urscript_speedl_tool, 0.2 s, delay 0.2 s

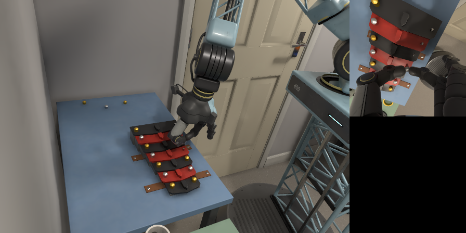R 89 481 623, -12 99 12, 71 0 70, 6, tips 0 -17 158, 30 95 176, 0 12 160, -30 96 176. Camera 555, 6 54 84, 99 -11 0

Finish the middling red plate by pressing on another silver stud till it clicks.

speedl(in_tool([-0.003, 0.000, 0.002, 0.00, 0.00, 0.00]), a=5)
rq_move(255)
set_thumb([0.000, 0.000, 0.000])
set_index([0.000, 0.000, 0.000])
set_middle([0.000, 0.000, 0.000])
set_ring([0.000, 0.000, 0.000])
